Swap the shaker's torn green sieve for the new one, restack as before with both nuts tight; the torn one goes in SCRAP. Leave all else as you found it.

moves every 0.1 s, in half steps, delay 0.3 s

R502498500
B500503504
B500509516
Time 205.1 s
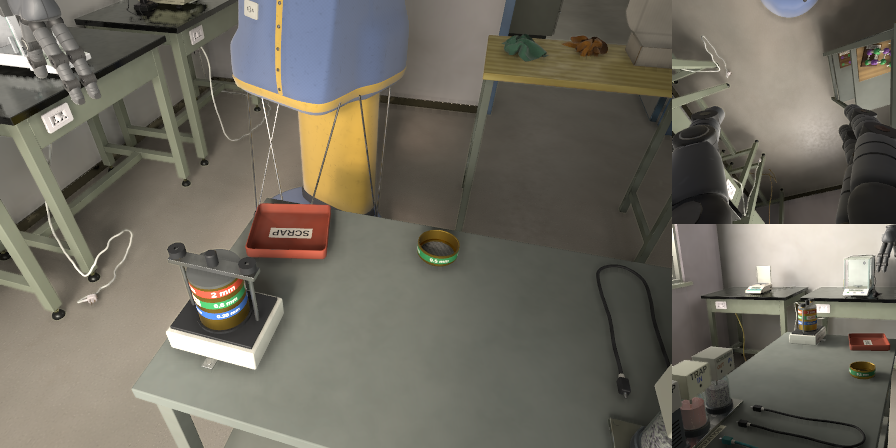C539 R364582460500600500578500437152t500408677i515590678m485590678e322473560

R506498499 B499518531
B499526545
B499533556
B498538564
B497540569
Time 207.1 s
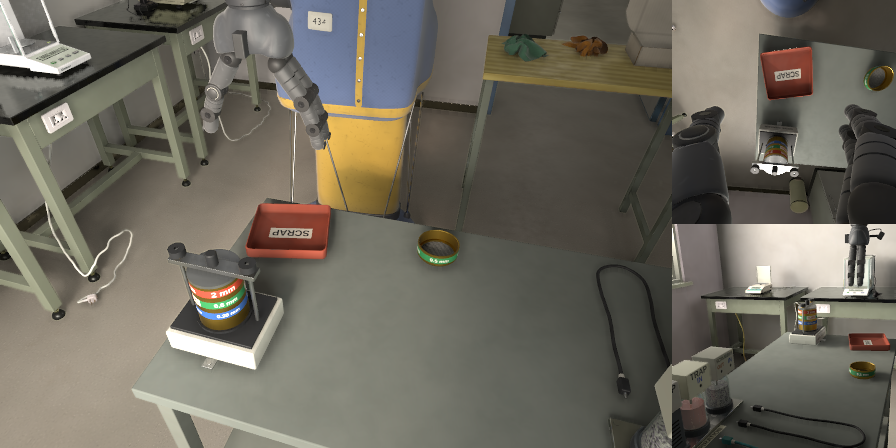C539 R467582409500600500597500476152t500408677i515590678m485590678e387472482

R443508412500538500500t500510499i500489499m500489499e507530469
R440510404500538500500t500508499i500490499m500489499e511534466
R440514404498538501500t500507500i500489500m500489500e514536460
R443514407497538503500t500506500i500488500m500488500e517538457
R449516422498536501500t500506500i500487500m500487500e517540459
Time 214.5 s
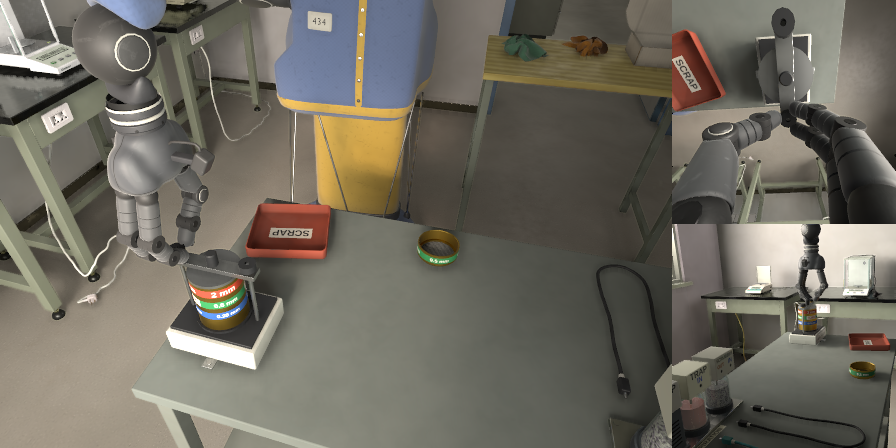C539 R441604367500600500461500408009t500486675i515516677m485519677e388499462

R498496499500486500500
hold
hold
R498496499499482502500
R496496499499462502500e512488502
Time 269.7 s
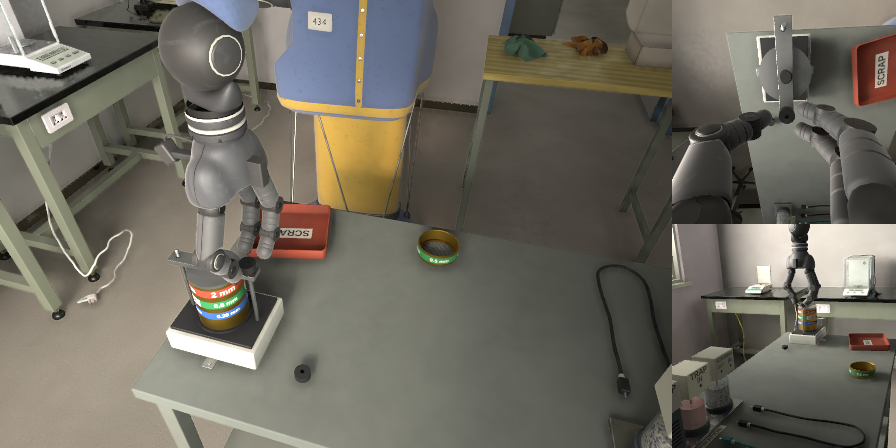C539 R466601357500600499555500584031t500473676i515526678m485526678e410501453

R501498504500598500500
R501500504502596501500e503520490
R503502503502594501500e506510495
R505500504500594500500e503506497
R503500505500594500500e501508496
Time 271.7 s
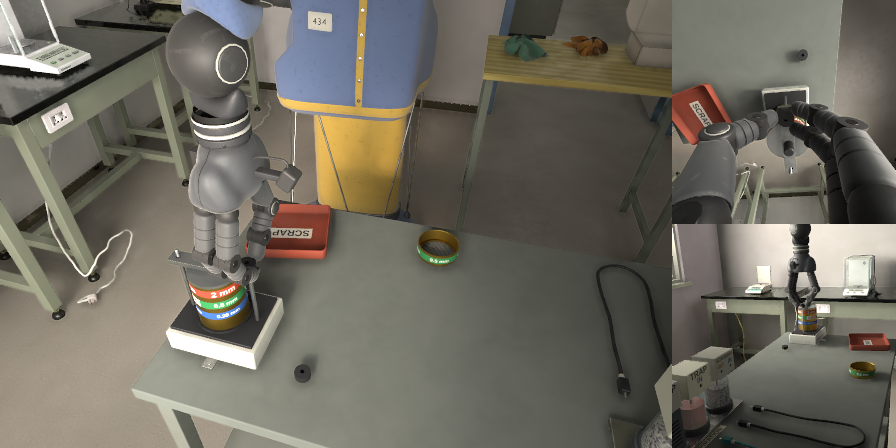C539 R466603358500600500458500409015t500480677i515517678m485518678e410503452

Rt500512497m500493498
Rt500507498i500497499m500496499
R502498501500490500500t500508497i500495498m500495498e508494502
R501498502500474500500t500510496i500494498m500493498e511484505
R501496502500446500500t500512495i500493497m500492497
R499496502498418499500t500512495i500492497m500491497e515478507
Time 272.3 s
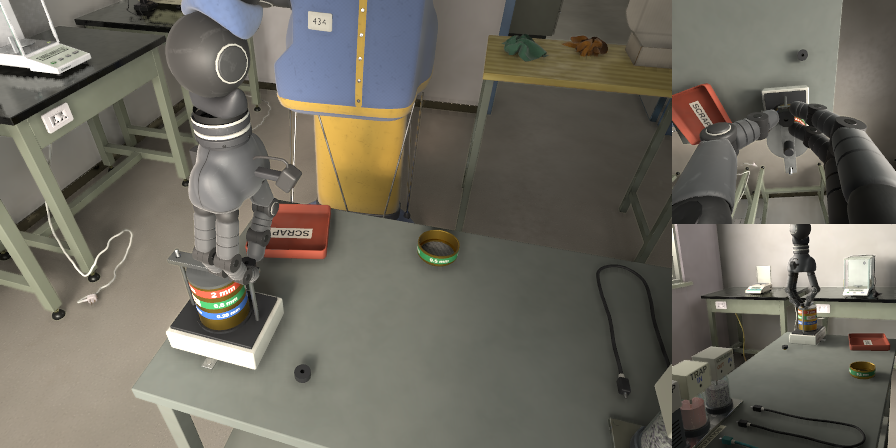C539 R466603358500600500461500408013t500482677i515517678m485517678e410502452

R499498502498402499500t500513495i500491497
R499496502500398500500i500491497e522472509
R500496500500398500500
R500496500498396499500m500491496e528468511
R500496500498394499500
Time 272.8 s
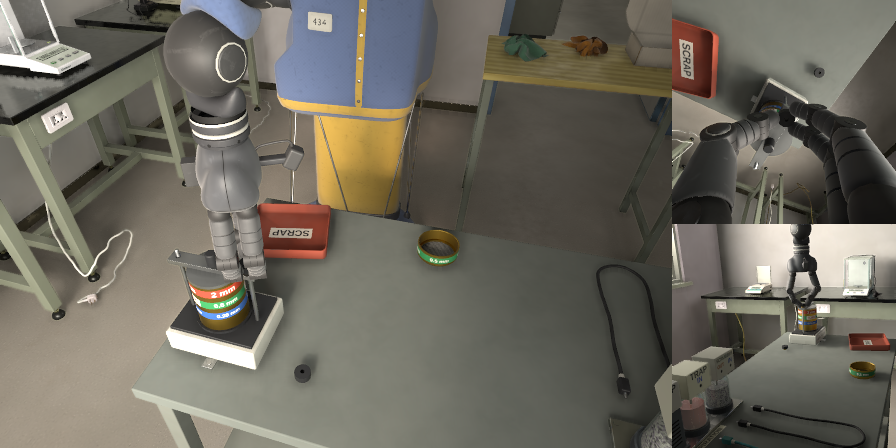C539 R466603359500600500535500406011t500483676i515516677m485517677e414494455

R500496500498394501500
R501496498499396502500e537472509
R502496499500396500500
R502496499500394500500e538474512
R502496499498394499500
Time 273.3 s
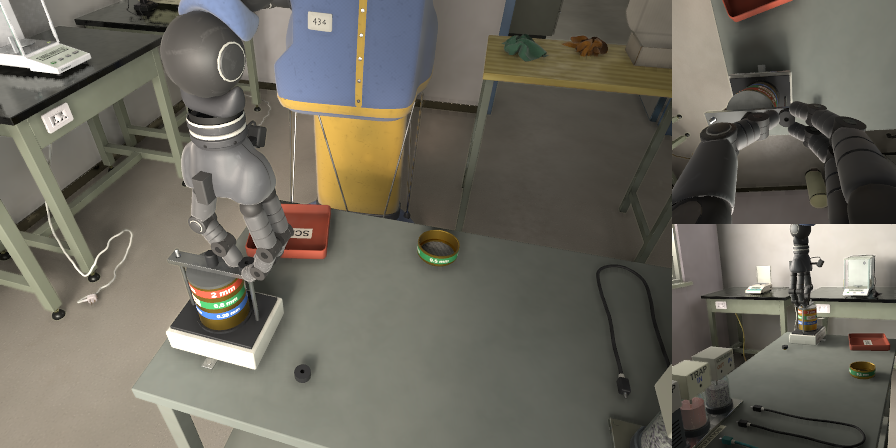C539 R465603358500600500598500480011t500483676i515516678m485517677e421484459

R504496499498398499500
R504496501500404500500
R504496501500406500500
R504496501498408499500e515498500
R504496501498408499500e502506494
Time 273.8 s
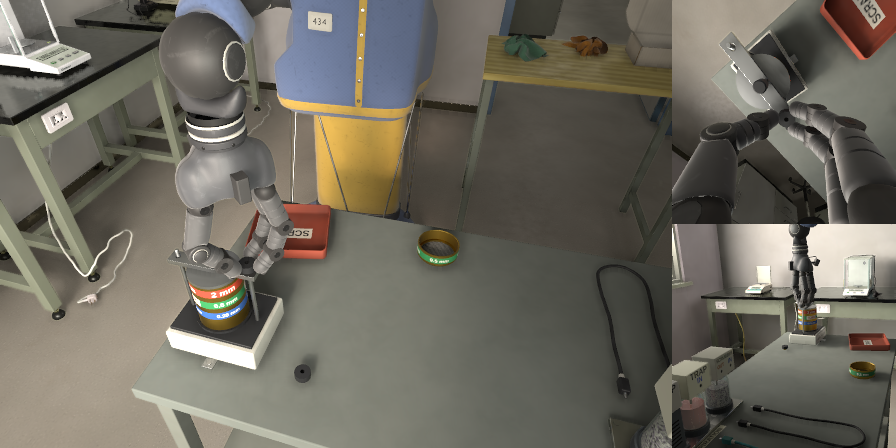C539 R465603357500600500571500570011t500483676i515516678m485517677e431476463

R504496501500408500500e500510494
R505496504500410500500e502510492
R505496504500410500500e502508494
R505496504498408499500e502506494
R505496504498408499500e500508494
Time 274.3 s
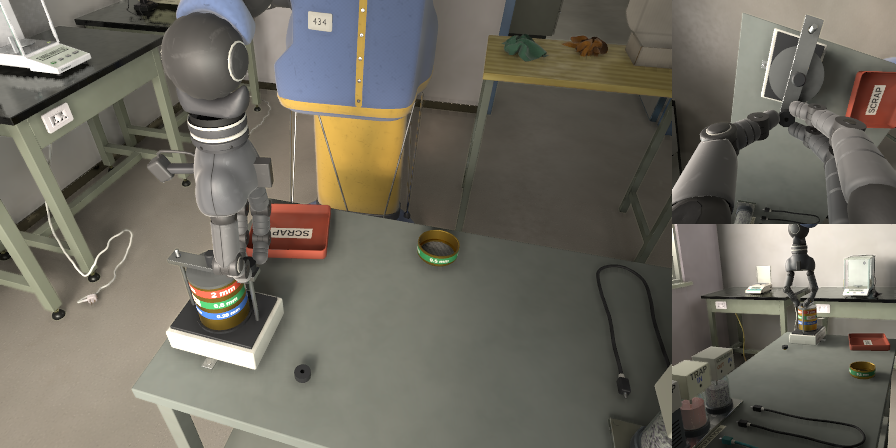C539 R466603357500600500491500600011t500483676i515516678m485517677e433475464

R503496505500408500500e500508494
R503496505500408500500e502508492
R503496505500408500500e502508494
R503496505500408500500e502508494
R503496505500410500500e502506494
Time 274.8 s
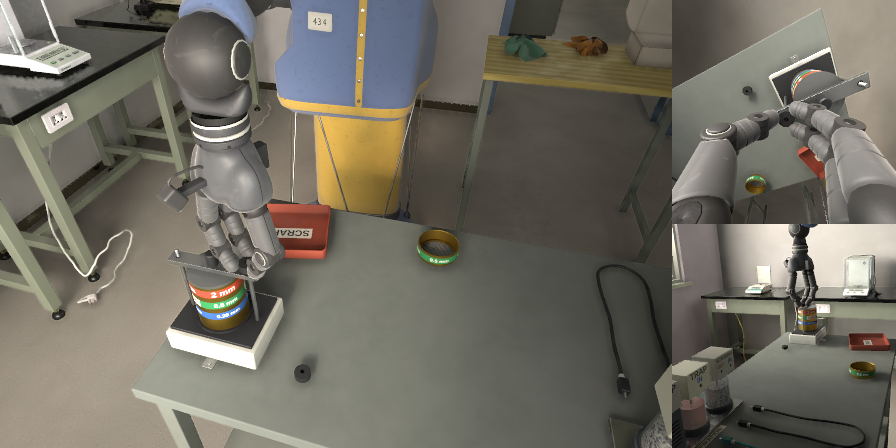C539 R467603357500600500417500556011t500483676i515516678m485517677e433475464

R501496504500410500500e500508494
R501496504500408500500e499508496
R501496504498408499500e499506496
R501496504498418499500t500509496i500494497m500494498e497506495
R501496504499454502500t500503499i500498499m500498499e495512490
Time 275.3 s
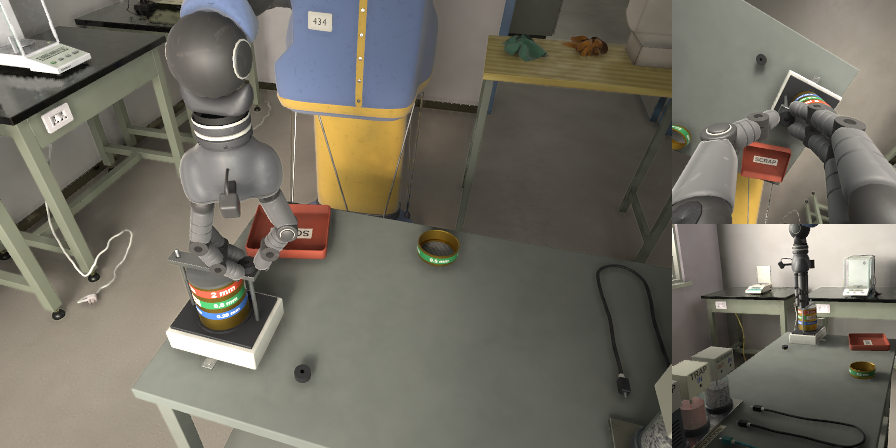C539 R467603358500600500404500471011t500483676i515516678m485517677e433474464

R501496502t500499500i500501500m500501500
R502496501500504500500t500497500i500502500m500502500
R501496502500510500500t500497500i500503500m500503500
R501494502500514500500t500495500i500504500m500504500
R502494501500520500500t500493500i500508500m500508500
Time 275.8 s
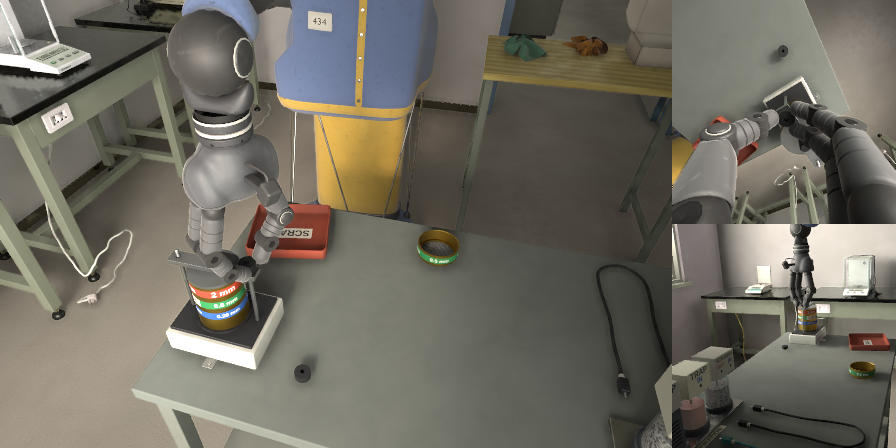C539 R467603358500600500421500438015t500481677i515518678m485518677e432475464

R502494501500536500500i500508500m500505500
R502494501500556500500i500505500
R504496499500578500500m500501501
R502496499502596501500
R502494499502602501500
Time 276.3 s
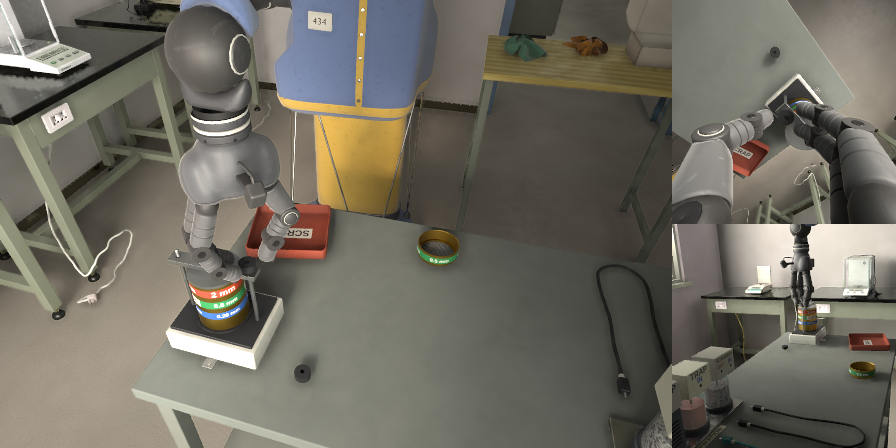C539 R467602358500600500406500465030t500473677i515526678m485525677e428477463

R502496499500602500500
R502494499499604502500
R500494500501604502500
R502496501502602501500
R501498498500604500500
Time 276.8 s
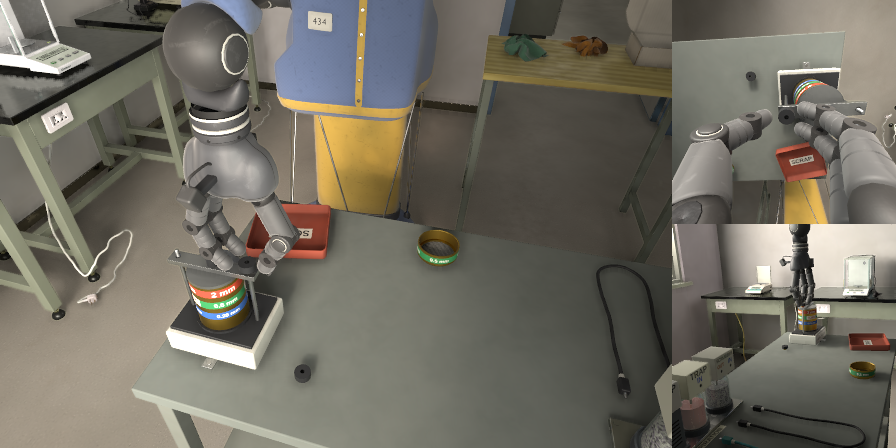C539 R466601357500600499417501556031t500473677i515527678m485526678e420486459

R500500500500604500500
R499498502500602500500
R499498502502600501500
R499498502502600501500e496534484
R501498502502600501500
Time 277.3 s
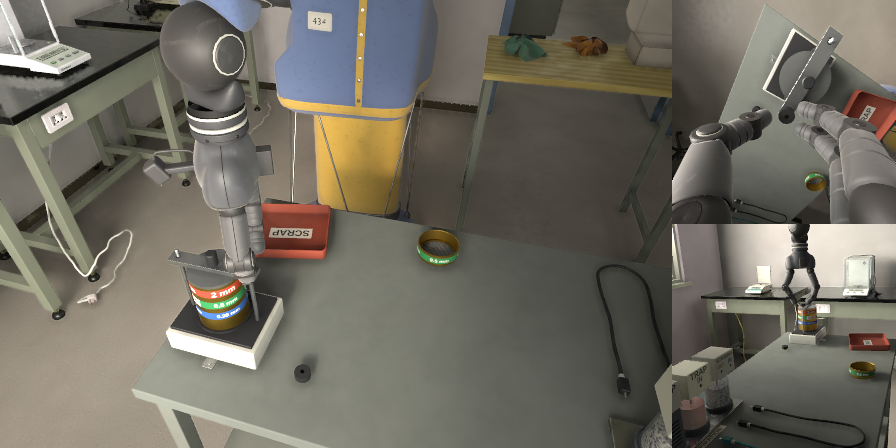C539 R466601357500600499502501600031t500473677i515527678m485526678e413496454

R501496504500598500500
R501498504500598500500
R501498504502598501500e497528489
R501500502502596501500
R503498503500596500500e499520491
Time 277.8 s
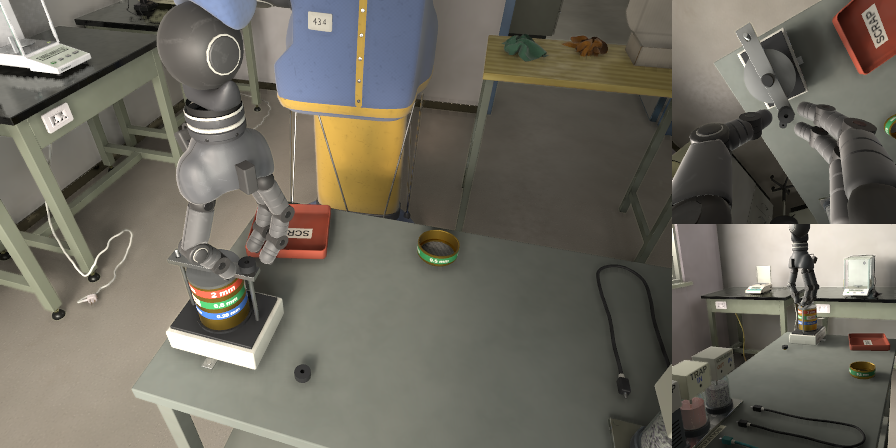C539 R465601357501600499583500556031t500473677i515527678m485526678e408504452

R501500504500594500500e500512494
R503500505502594501500e506508495
R505500506502594501500e506508495
R505502504500594500500e504508495
R503500503500594500500e504508495
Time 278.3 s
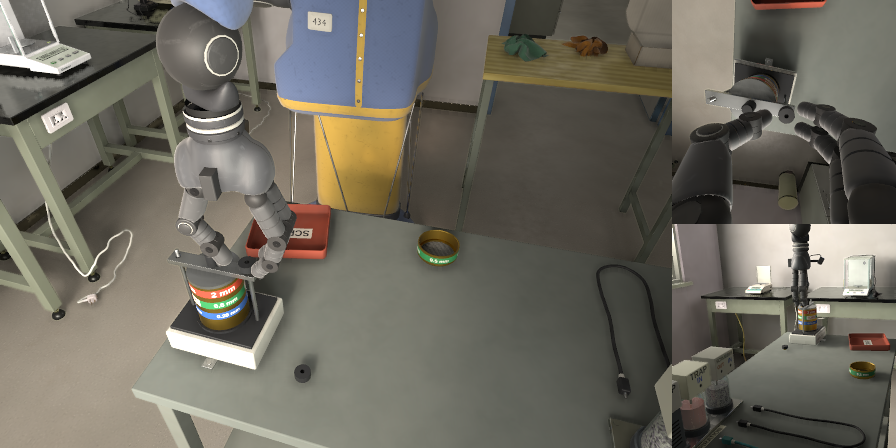C539 R465602358500600500595500468031t500473677i515527678m485526678e407507451

R503500503500594500500e504508495
R505500504500594500500t500504500i500496500m500495500e504508495
R505500504500594500500t500505500e504508495
R503500503500594500500i500496500m500494500e506506495
R504500501500584500500t500505500i500496500m500494500e510492501
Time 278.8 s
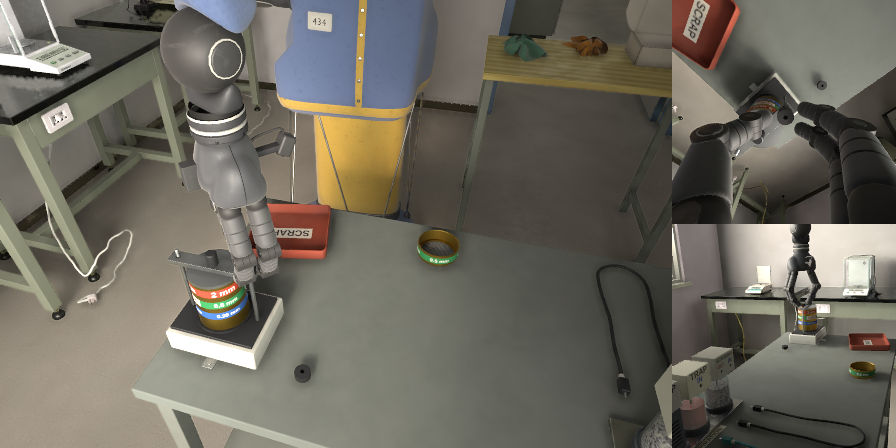C539 R466602358500600500534500406030t500473676i515526678m485525678e407508450

R504500501500570500500t500505500i500496500m500494500e519474506
R504498501500548500500t500505500i500496500m500494500e517476505
R504498501500528500500t500499500i500496500m500498500e512488502
R501498502500514500500i500496500m500499499
Ri500496500
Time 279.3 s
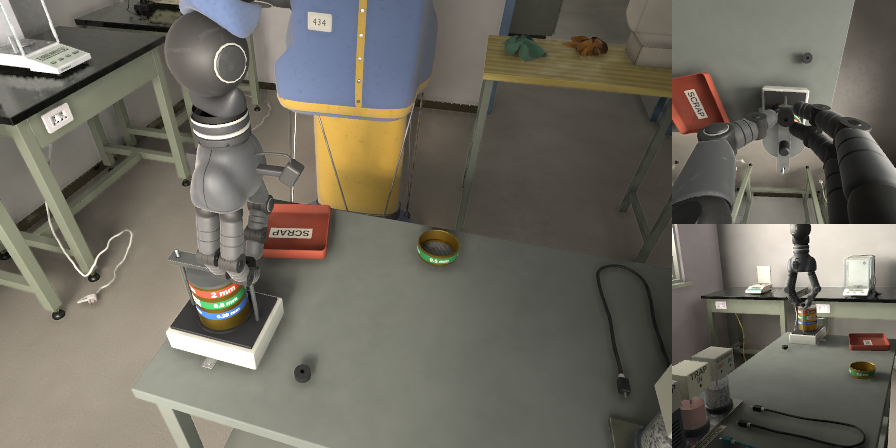C539 R466603359500600500464500407016t500480677i515520678m485518679e409503452

Rt500502500i500499500m500497499
Rt500507498i500497499m500493498
Rt500508497i500496498
Ri500495498m500493498
Rt500508497i500494498m500491497
R502498501500488500500t500509497i500493498m500490497e510492501
R501498502500472500500
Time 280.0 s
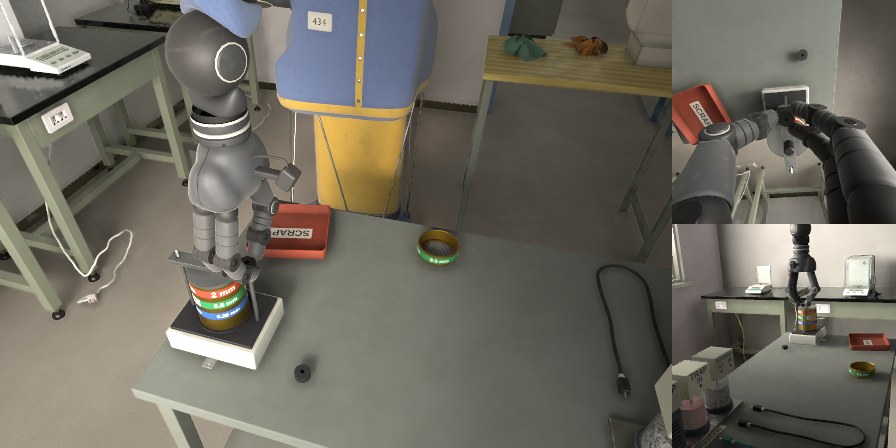C539 R466603359500600500458500409013t500481676i515517678m485516678e409502452

R501498502500442500500e515482505
R499498502500414500500t500510496i500493497
R499498502498402499500t500512496i500492497m500489496
R499498502498400499500t500513495i500490496m500488495e520474508
R499498502500398500500
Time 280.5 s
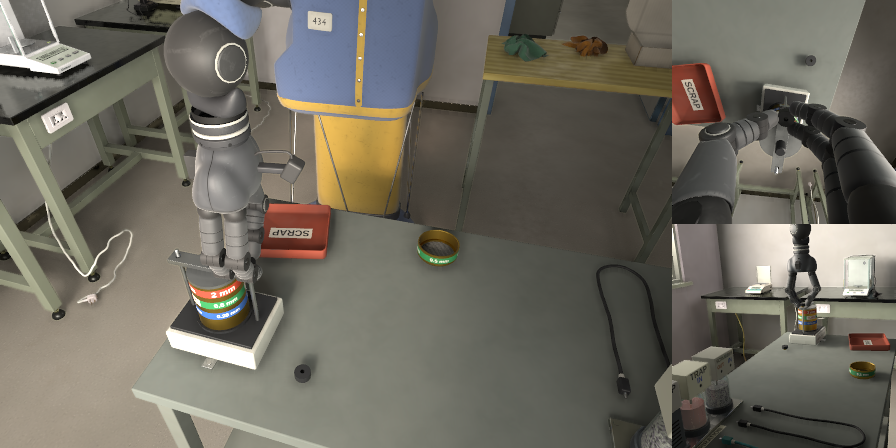C539 R466603359500600500499500400012t500482676i515516678m485515678e412497454

R500496500499396502500e533470510
R500496500500394500500
R502498501500394500500e533472510
R500498500498396499500
R502496501498394499500e536472511
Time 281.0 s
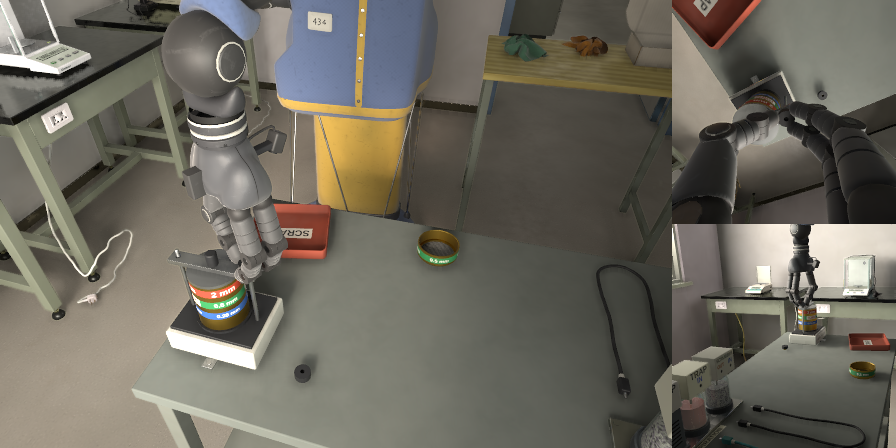C539 R465603358500600500583500445011t500482676i515516677m485515678e418488458

R502496501500394500500
R502498499499394502500
R502496499498398499500e541478509
R502496501498404499500
R504498501498408499500e525492501
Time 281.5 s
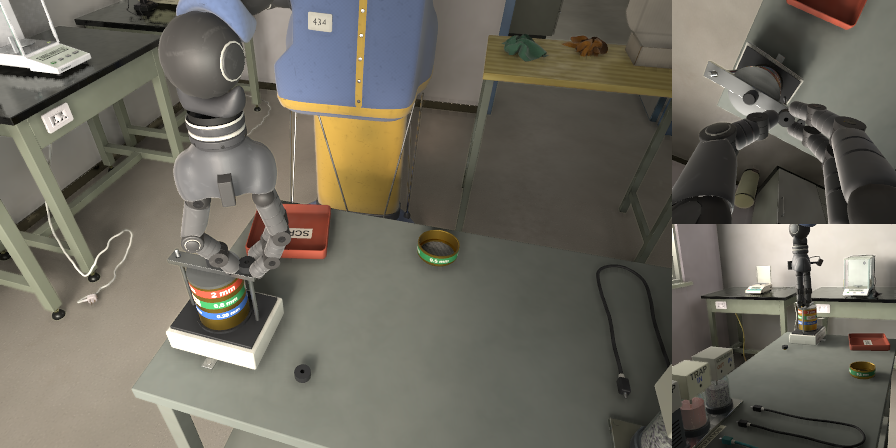C539 R465603357500600500591500541011t500482676i515516677m485515678e428479462

R504496501500408500500e510504495
R504496501500408500500e502508492
R504498501498408499500e502508494
R504496501498408499500e502508494
R503496503499410502500e502510492
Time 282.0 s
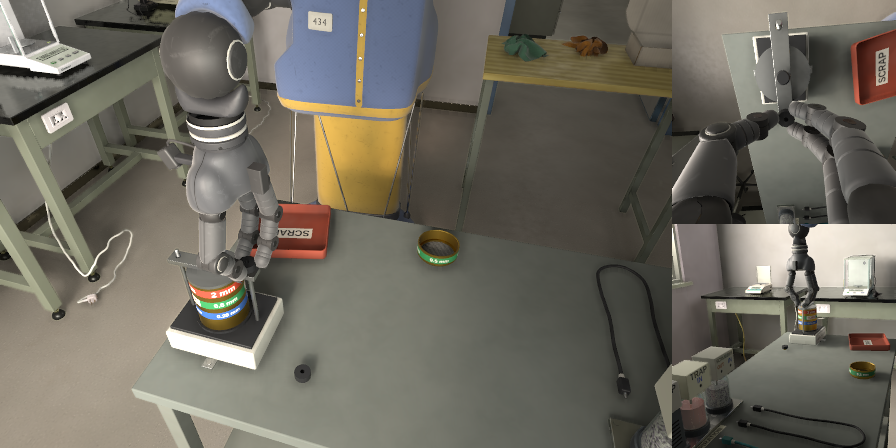C539 R466603357500600500524499597011t500482676i515515677m485515678e433475464

R503498503499410502500e502508492
R503496503500408500500i500492497m500488495e504506495
R503496503500408500500e502508494
R503496503498408499500e502508494
R503496503498408499500e501506496
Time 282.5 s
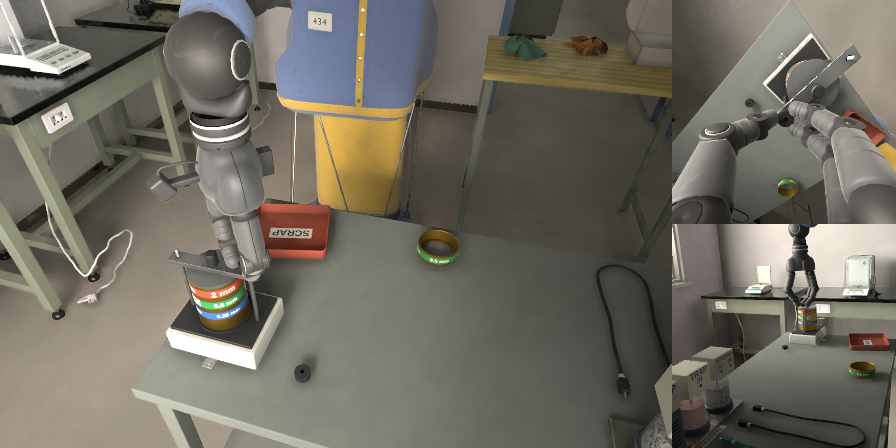C539 R466603357500600500440500580011t500481676i515515677m485515678e433475464

R503496503500408500500e502508494
R503496503500408500500e502508494
R503496505500408500500e502506494
R501496504500408500500e500508494
R501496504500410500500e500508494
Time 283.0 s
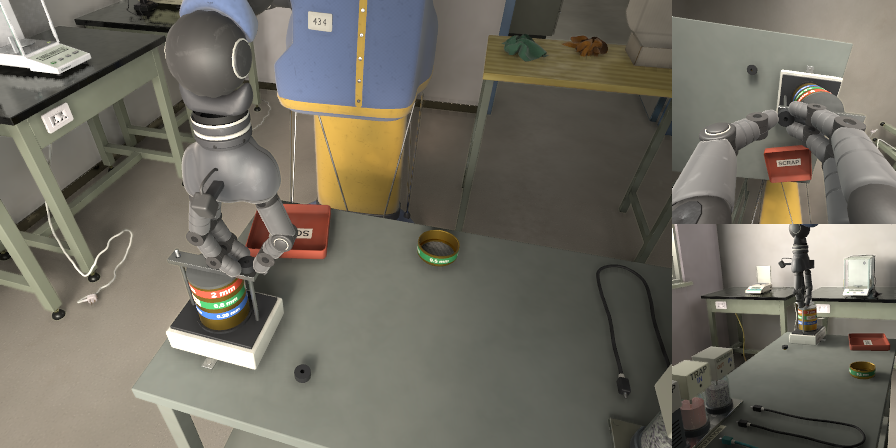C539 R467603358500600500400500504011t500481676i515515677m485515678e433475464

R501496504498422499500t500509496i500495498m500492497e498508493
R501496502498456499500t500502499i500499499m500498499e494512492
R501496502500490500500t500499500i500501500m500501500
R504496501500506500500t500498500i500502500m500502500
R504496501500510500500t500497500i500503500m500503500
